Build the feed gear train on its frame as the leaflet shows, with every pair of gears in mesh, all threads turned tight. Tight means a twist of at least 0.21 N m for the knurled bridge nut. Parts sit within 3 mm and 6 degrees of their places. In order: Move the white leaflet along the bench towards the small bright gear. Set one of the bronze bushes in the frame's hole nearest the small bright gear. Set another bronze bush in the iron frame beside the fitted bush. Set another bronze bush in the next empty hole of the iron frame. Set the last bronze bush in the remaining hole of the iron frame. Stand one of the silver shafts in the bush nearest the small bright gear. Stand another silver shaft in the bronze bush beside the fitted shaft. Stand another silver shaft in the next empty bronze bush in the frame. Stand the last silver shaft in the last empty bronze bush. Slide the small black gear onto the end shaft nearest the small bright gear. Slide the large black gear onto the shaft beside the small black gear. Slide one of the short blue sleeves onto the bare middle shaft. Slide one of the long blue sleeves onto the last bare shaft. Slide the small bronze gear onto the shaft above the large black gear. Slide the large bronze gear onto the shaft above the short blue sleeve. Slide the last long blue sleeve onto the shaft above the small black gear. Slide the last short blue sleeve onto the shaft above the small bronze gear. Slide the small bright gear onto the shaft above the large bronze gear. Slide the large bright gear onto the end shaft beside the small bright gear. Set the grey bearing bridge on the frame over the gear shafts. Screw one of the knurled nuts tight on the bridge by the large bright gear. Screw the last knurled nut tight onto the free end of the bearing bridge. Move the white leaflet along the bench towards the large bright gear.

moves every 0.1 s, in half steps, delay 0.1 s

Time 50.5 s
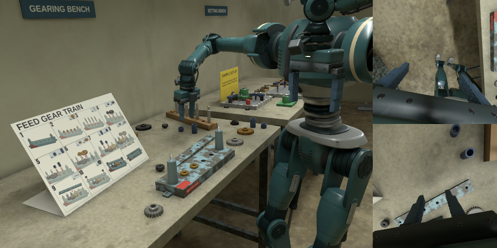C518 R494592566491599508574501568046e538522627 L573547422500600500455500589110e642474400

R492488611503510499500
R492488611502510501500
R492486611502510501500e573528527
R490486610500510500500e562528518
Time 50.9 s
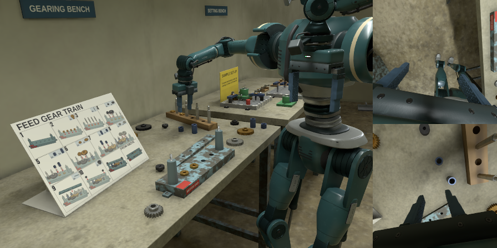C518 R492589590492599509579500562046e555528635 L573547422500600500455500589110e642474399

R490488610500508500500e551524512
R489488612502508501500e542520508
R491488613502510501500e535518505
R490486610502510501500e525510503
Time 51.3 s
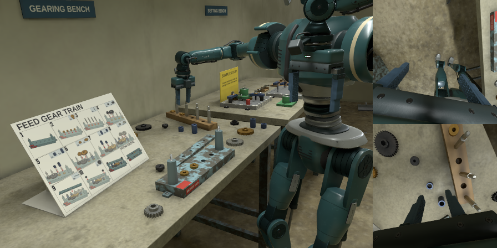C518 R489586615493599510582501557046e565532638 L573547422500600500455500589110e642474399

R492486611503510499500e516504502
R491488613503510499500e508500501
R489490612500510500500e500498500
R490510600500508500500e492496499
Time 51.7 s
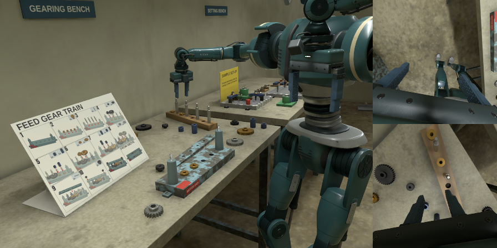C518 R487583642494599510587500549046e566533638 L573547422500600500455500589110e642474399

R492548572502506501500e490498498
R494578543e490500498
R498588516e490502498
R499576502e490500498
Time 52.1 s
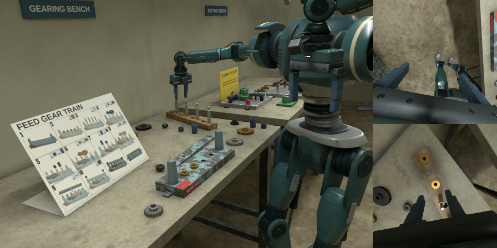C518 R486595653494599511588500547046e564533637 L573547422500600500455500589110e642474399

R499554497e490500498
R500534500
R500514500
hold
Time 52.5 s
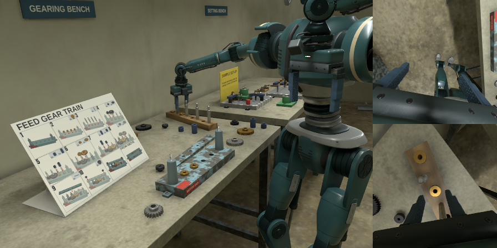C518 R486605653494599511588500547046e562533637 L573547422500600500455500589110e642474399

hold
hold
R500516500
R499534502
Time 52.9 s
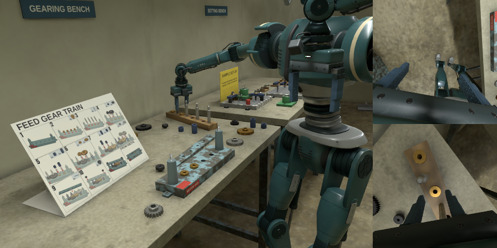C518 R486606653494599511588500547046e562533637 L573547422500600500455500589110e642474399

R501538503
R502530501e486488498
R502516501
hold
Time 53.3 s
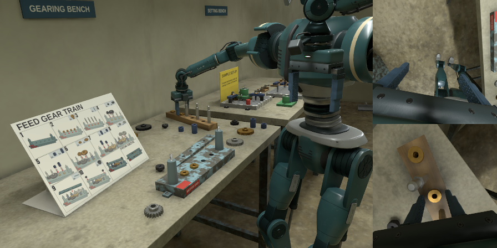C518 R486613653494599512588500547046e559531637 L573547422500600500455500589110e642474400

R500500500
R500500500500502500460
R500500500500502500460
R500500500500500500460
hold
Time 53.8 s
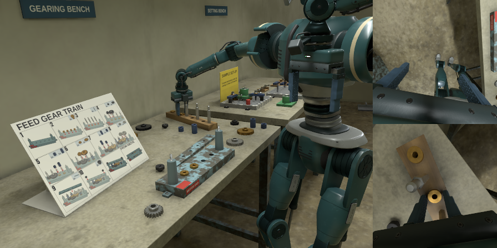C518 R486613653494599512589500547029e559531637 L573547422500600500455500589110e642474400

hold
hold
R500498500
R500482500
R500460500
